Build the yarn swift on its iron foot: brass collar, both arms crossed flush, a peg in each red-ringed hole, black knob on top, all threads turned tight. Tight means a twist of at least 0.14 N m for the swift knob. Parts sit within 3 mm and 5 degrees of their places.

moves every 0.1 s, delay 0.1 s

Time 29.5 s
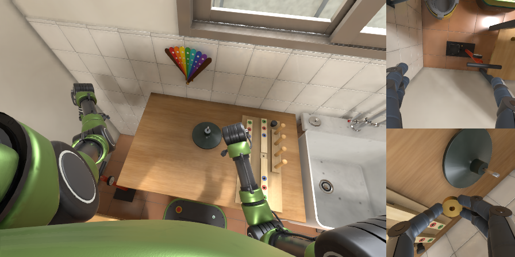C563 R543696340491584553426459554023t500480645i512519646m488520646e557655237 L374711361500600500482500402126t500575645i512426647m488426647e419635305

R467492528481452478500
R468493529474454480500
R468494529470457483500
R468496529471460486500
R472500525478465490500
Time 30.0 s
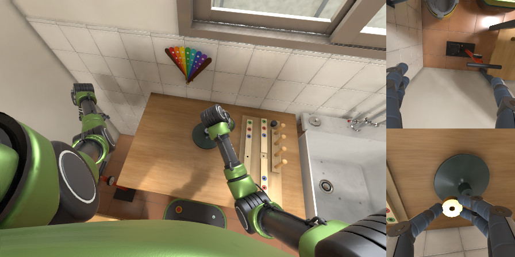C563 R530694351492597522400492500023t500480645i512519646m488521646e548652258 L374711361500600500482500402126t500575645i512426647m488426647e419635305

R477504519486472494500
R486505511493482497500
hold
hold
hold
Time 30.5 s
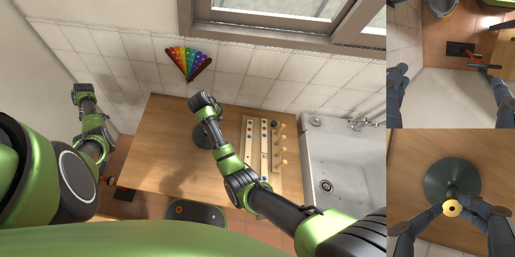C563 R522696357498600500406498466023t500480645i512519646m488521646e541646272 L374711360500600500482500402126t500575645i512426647m488426647e420635305

Rm500490497
hold
R500500499
R499501498501500501500
R497504498502500502500
R497508498
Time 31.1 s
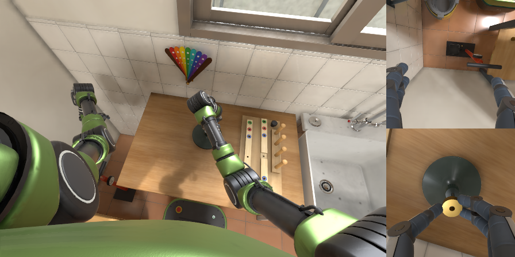C563 R521696358498600500406498465023t500480645i512519646m488520646e541646272 L374711361500600500482500402126t500575645i512426647m488426647e420635305

R499513498502500501500
R500520498
R501525498
R501525499
R501522499
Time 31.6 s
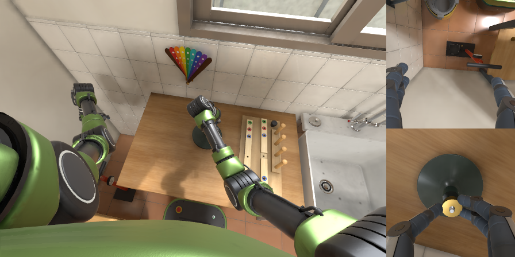C563 R520703357497600502406498465023t500480645i512519646m488520646e541646271 L374711361500600500482500402126t500575645i512426647m488426647e419635305

R501515499
hold
hold
hold
hold
Rt500505498i500496499m500495498
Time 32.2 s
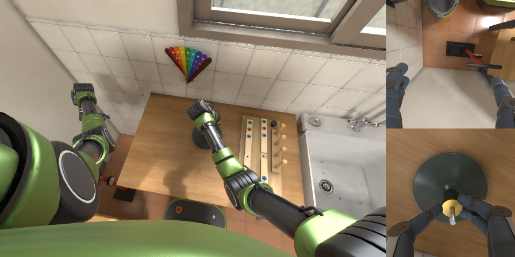C563 R520708358497600502406498465024t500479645i512520646m488521646e541646271 L374711361500600500482500402126t500575645i512426647m488426647e420635305

Rt500501500i500500501m500499500
Rt500498500i500502500m500502500
Rt500497500i500503500m500503500
Rt500496500i500504500m500504500
R501498499t500492500i500508500m500508500
R501489499t500488500i500512500m500511500
R502478497
R512467490500502500500i500507500m500506500
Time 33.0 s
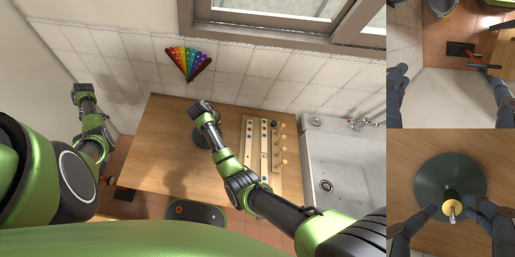C563 R521707357497600502406498465044t500469645i512529646m488530646e541646271 L374711361500600500482500402126t500575645i512426647m488426647e419635305

R524462480500505500500t500497500
R541467466499508500500
R554477455499511499500
R563488448499513499500
R567496445499515499500
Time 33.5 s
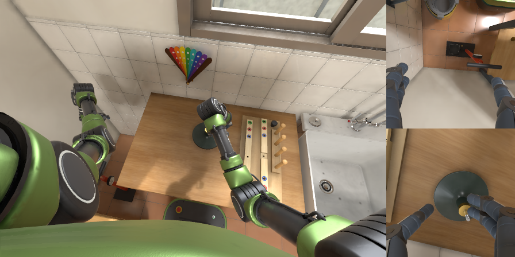C563 R533695347497600502404498473053t500464645i512534646m488534646e547650263 L374711361500600500482500402126t500575645i512426647m488426647e420635305

R568502444499516499500
R568505444499517499500
R568507444499517499500
R568507444499517498500
R568510444498516498500
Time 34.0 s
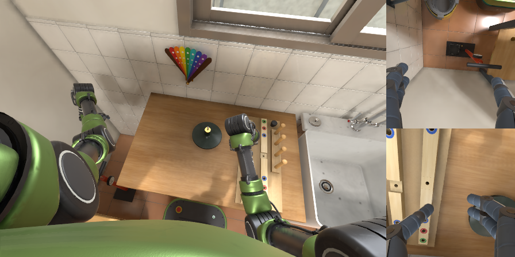C563 R560696326498600502400498495053t500464645i512534646m488534646e556655242 L374711361500600500482500402126t500575645i512426647m488426647e419635305

R566514445498515498500
R562521448499514499500
R555528454499512499500
R541531466499509499500
R526530478
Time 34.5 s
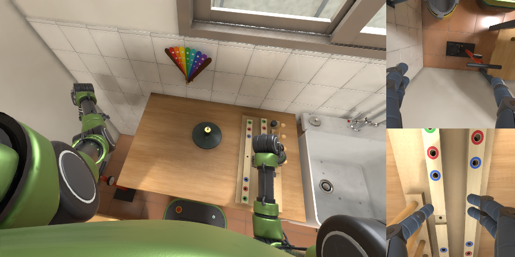C562 R584703307499600500401499515053t500464645i512534646m488534646e556655225 L374711361500600500482500402126t500575645i512426647m488426647e419635306

R513522488500503499500
hold
hold
hold
hold
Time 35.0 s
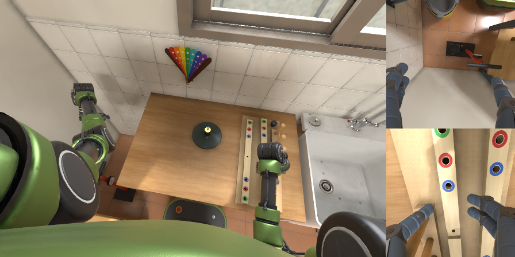C563 R589710303500600500402500518053t500464645i512534646m488534646e554654221 L374711361500600500482500402126t500575645i512426647m488426647e419635306

R501500499
R501502499t500504500i500496500m500496500
R502511499t500505500i500495500m500495500
R502521499
R502528500t500505500i500495500m500495500
R501528499t500505500i500496500m500495500
R501520499i500496500
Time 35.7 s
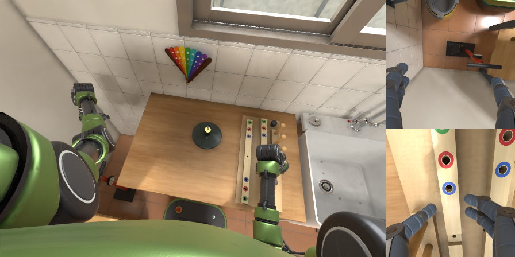C562 R589715303500600500402500518043t500469645i512529646m488530646e554654221 L374711361500600500482500402126t500575645i512426647m488426647e419635306

R501511499t500505500i500496500m500495500
Rt500504500i500496500m500496500
Rt500504500i500496500m500496500
Rt500504500i500496500m500496500
Rt500502500i500499500m500501500
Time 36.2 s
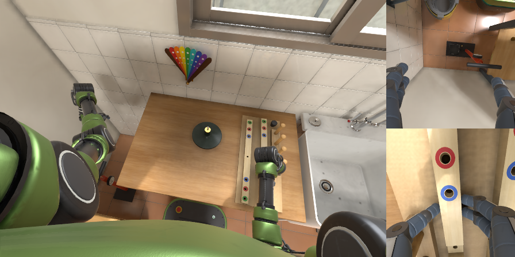C562 R589720303500600500402500518029t500477645i512523647m488523647e555654222 L374711361500600500482500402126t500575645i512426647m488426647e419635306

Rt500511497i500492498m500492498
Rt500522490i500483494m500482494
R501499499t500531484i500475490m500475490
R501492499505500501500t500529485m500475490
R501483498510500501500i500474490m500474490
R500473498512500501500
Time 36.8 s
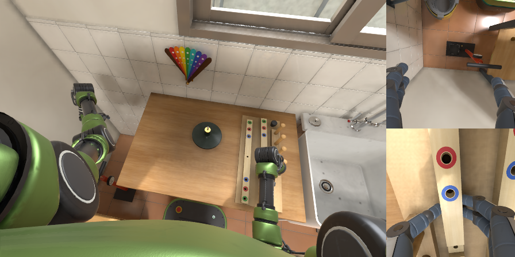C563 R589719303500600502402499518025t500480644i512523646m488523646e554654221 L374711361500600500482500402126t500575645i512426647m488426647e419635305

R500465497509500501500m500473489
R500458499
R498453501503499500500
R489448509501497500500
R477445518501493500500
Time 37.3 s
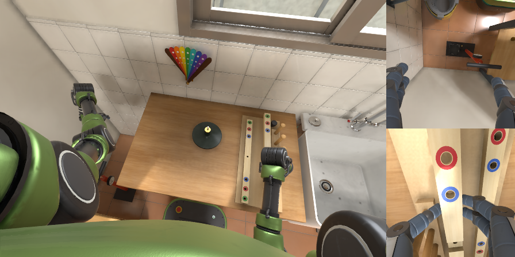C562 R589705303499599511402497518025t500480644i512522646m488523647e553653216 L374711361500600500482500402126t500575645i512426647m488426647e419635306

R463451529501485500500
R451462538501478500500
R443477544500471501500
R439488547500467501500
R437497549501464501500
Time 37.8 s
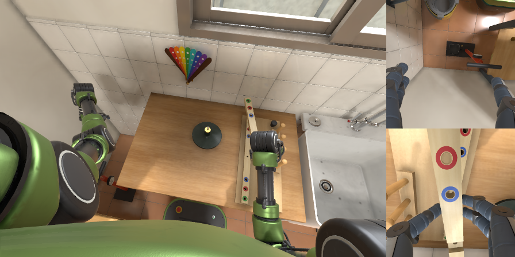C562 R572689316496599511400497493025t500480644i512522646m488523647e557655224 L374711361500600500482500402126t500575645i512426647m488426647e419635306

R437502549501464501500
R439507547501467501500
R444510543501472501500
R456514533501480501500
R470515523501486501500
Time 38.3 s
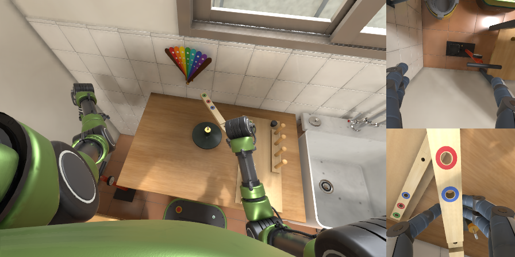C563 R549691334492599507413497451025t500480644i512522646m488523647e556655238 L374711361500600500482500402126t500575645i512426647m488426647e419635305

R484512512
hold
hold
R500500500t500527487m500473488
R501500500501500501500
hold
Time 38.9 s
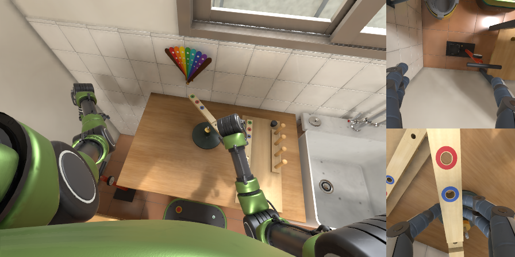C563 R543694339491599507418496443025t500480644i512522646m488523647e555655243 L374711361500600500482500402126t500575645i512426647m488426647e419635305

R501499499
R499499498
R492500497
R483501497500500501500
R477502497
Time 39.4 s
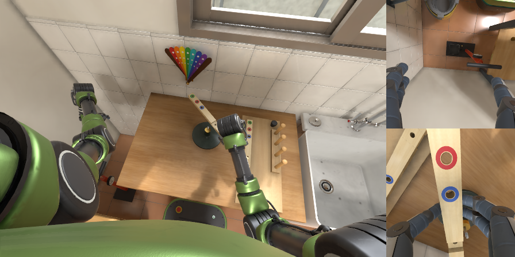C563 R542695339490599507418496443025t500480644i512522646m488523647e555655243 L374711361500600500482500402126t500575645i512426647m488426647e419635305

R476502497499500502500
R482501498
hold
hold
hold
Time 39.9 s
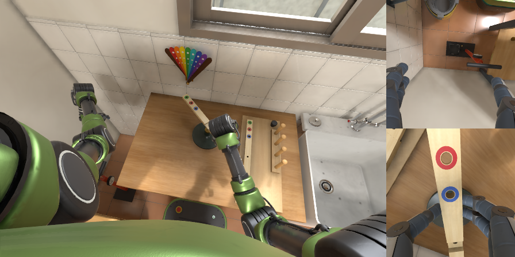C563 R534696338489599506418494443025t500480644i512522646m488523647e554655245 L374711361500600500482500402126t500575645i512426647m488426647e419635305

hold
hold
R501500499
R501501499
R501503498
R501504498t500526488i500474489m500472487
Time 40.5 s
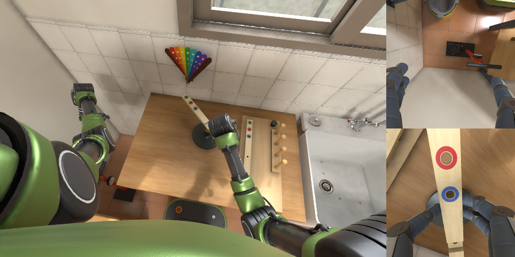C563 R534696338489599506418494443025t500480644i512522646m488523647e554655245 L374711361500600500482500402126t500575645i512426647m488426647e419635305

R501504498
R501505499
R501506499
R501507499
R501506499
